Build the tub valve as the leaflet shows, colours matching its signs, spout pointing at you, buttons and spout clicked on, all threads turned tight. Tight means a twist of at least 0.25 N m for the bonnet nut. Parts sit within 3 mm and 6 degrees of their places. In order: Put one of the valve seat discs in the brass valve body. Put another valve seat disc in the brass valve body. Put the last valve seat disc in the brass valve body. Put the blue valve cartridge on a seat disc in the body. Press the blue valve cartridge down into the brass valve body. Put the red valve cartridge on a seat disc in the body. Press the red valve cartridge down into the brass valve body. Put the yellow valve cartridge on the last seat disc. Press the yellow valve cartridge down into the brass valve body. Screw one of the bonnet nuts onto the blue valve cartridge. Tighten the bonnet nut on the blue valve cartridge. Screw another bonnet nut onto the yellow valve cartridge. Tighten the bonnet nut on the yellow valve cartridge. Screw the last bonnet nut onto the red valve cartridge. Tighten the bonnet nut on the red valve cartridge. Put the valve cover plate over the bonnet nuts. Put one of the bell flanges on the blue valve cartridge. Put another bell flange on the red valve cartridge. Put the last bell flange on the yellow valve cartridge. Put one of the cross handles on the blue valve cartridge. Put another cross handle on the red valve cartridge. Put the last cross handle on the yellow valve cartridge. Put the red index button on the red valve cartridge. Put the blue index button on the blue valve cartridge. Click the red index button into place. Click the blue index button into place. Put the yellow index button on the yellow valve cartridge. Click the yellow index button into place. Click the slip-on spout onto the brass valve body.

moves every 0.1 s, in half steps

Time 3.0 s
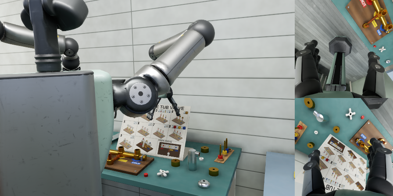C510 R517574540500600500404500473126t500425645i523574647m500574647r477574647e546485474 L415562517499600500596501528126t500576645i523426647m500426647r477426647e363475461

R497498497 L497498497
R497494497 L497494497
R500482497e498484504 L497482497e504486502
R500466497e498468504 L500468497e503470503
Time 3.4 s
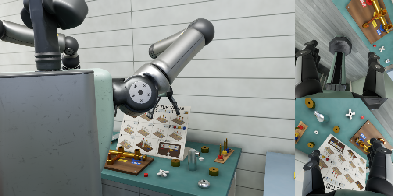C510 R517571541500600500404500473126t500425645i523574647m500574647r477574647e546483474 L415560517499600500596501528126t500576645i523426647m500426647r477426647e364474461

R499452496e498456504 L500454497e504458502
R498446494e494454502 L499448496e506456500
R497446497e494454502 L497446497e504456499
R499456498e495460504 L497456497e504462502
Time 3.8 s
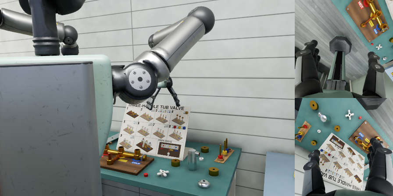C510 R517561540500600500404500473126t500425645i523574647m500574647r477574647e546473473 L415549517499600500596501528126t500576645i523426647m500426647r477426647e364464461

R499460498e497460505 L499460498e503462503
R499458498e497458505 L499460498e503460503
R499454496e498458504 L499456496e504458502
R499456496e498458504 L499456496e504460502
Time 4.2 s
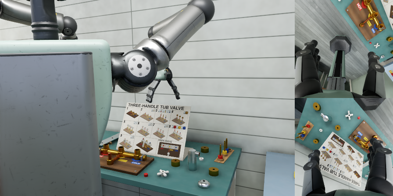C510 R517552540500600500404500473126t500425645i523574647m500574647r477574647e546464473 L415540517499600500596501528126t500576645i523426647m500426647r477426647e364455461

R499458496e497458505 L499458496e503462503
R497466497e498462507 L497468497e501466507
R497480497e499474508 L497480497e501476507
hold
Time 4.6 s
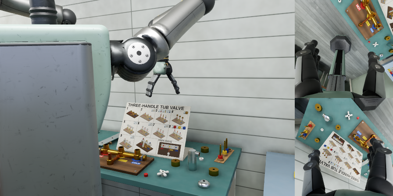C510 R517546540500600500404500473126t500425645i523574647m500574647r477574647e546456474 L415534517499600500596501528126t500576645i523426647m500426647r477426647e364447462

hold
hold
hold
hold
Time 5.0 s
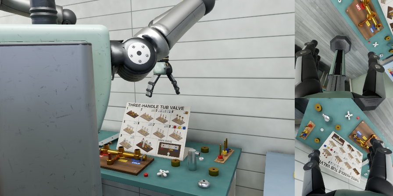C510 R517546540500600500404500473126t500425645i523574647m500574647r477574647e547457474 L415535517499600500596501528126t500576645i523426647m500426647r477426647e363447462

hold
R500496497
R503496497501502502500
R507494496501504502500
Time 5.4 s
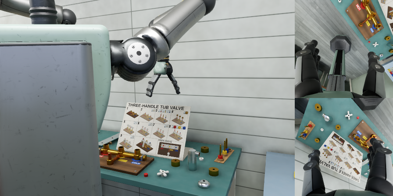C510 R518546540499600500404500474126t500425645i523574647m500574647r477574647e547457473 L415535517499600500596501528126t500576645i523426647m500426647r477426647e364447462

R512494495503504503500
R513494494503504503500
R516494491504506505500e512504487
R519494491502508506500e514504483
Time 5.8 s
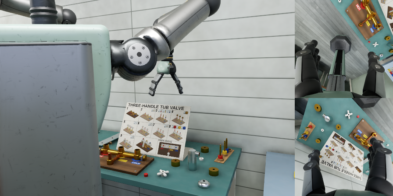C510 R521545540496600502403497477126t500425645i523574647m500574647r477574647e550458470 L415534517499600500596501528126t500576645i523426647m500426647r477426647e363447461

R519494491504508507500e517510483
R520496493504510507500e520514480
R522498492505510509500e521516479
R521498490504510510500e526520478
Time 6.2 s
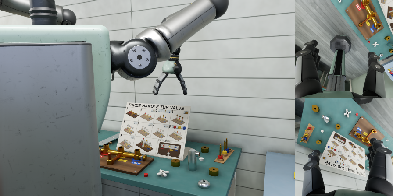C510 R526545539490599505402491484126t500425645i523574647m500574647r477574647e555461465 L415535517499600500596501528126t500576645i523426647m500426647r477426647e364447461

R519500489504510510500e526524478
R518504490503510513500e527528476
R514508488505510515500e526530478
R509510489505510515500
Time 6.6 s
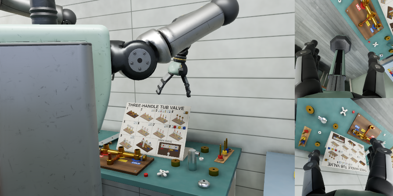C510 R529547537480598509402481491126t500425645i523574647m500574647r477574647e562467459 L415534517499600500596501528126t500576645i523426647m500426647r477426647e363447461

R505512490503508516500
R499514493502506517500
R492518494503506519500
R483518496503506519500
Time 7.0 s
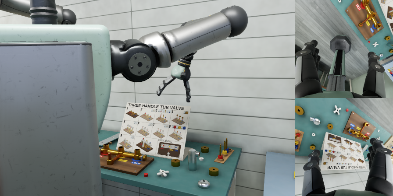C510 R528551537468594512405468496126t500425645i523574647m500574647r477574647e567477455 L415535517499600500596501528126t500576645i523426647m500426647r477426647e363447462

R476520497504504520500
R469520501504500520500e514556501
R457520503503498521500e514564507
R450518506503498521500e507564515
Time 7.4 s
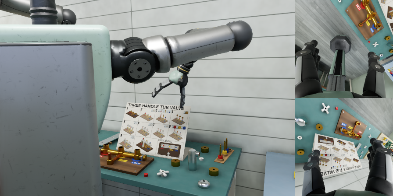C510 R521555538453587514412454495126t500425645i523574647m500574647r477574647e571489454 L415534517499600500596501528126t500576645i523426647m500426647r477426647e363447461

R440514510503496521500e503562521
R430510511503492519500e498560531
R423506512503490519500e492558539
R418500513503488519500
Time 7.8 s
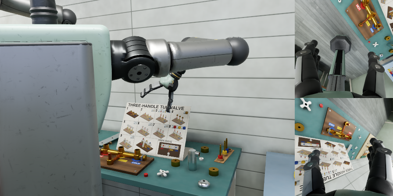C510 R505558541441579512420441489126t500425645i523574647m500574647r477574647e571501459 L415535517499600500596501528126t500576645i523426647m500426647r477426647e363447462

R413494512504486517500
R407488512505484515500e481540551
R403484510505482512500e475526556
R400474510508480509500e469522562
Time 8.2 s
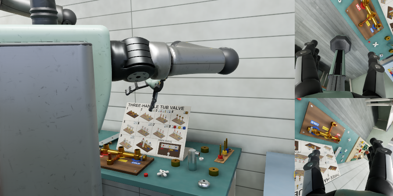C510 R485555544432573506428434477126t500425645i523574647m500574647r477574647e567509469 L415535517499600500596501528126t500576645i523426647m500426647r477426647e363447461

R402472506508480506500e466514561
R403470502507480505500e463500558
R406468499508478503500e462492562
R417474493507478499500e460486558
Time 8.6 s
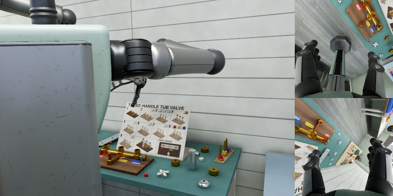C510 R465549544429571499435434463126t500425645i523574647m500574647r477574647e559510482 L415535517499600500596501528126t500576645i523426647m500426647r477426647e363447461

R426478488506480495500e461476553
R437484483505482490500e463468546
R450494479505482488500e465466539
R465502480504484483500e466460534
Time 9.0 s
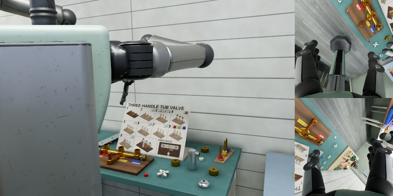C510 R453547541436576492436441451126t500425645i523574647m500574647r477574647e551503491 L415534517499600500596501528126t500576645i523426647m500426647r477426647e364447461

R479508481503486479500e465452530
R491512484502490477500e468456525
R500514484502492477500e470450518
R509512486503492476500e472448514
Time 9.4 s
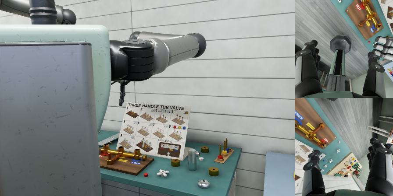C510 R452551538450586489431453445126t500425645i523574647m500574647r477574647e545493496 L415535517499600500596501528126t500576645i523426647m500426647r477426647e364447461

R519508491505494475500e474448509
R524506495503498476500e476450505
R530504498503498476500e476448503
R534502500503498476500e477450501
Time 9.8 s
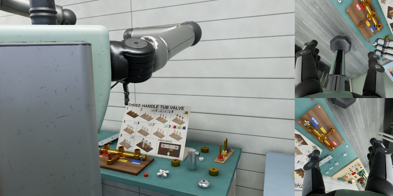C510 R459552538467594490425468442126t500425645i523574647m500574647r477574647e540482497 L415534517499600500596501528126t500576645i523426647m500426647r477426647e364447461

R537498500504500478500e479452497
R538496501504502478500e482456494
R539492503506504479500e483460493
R541490504504504480500e482458492
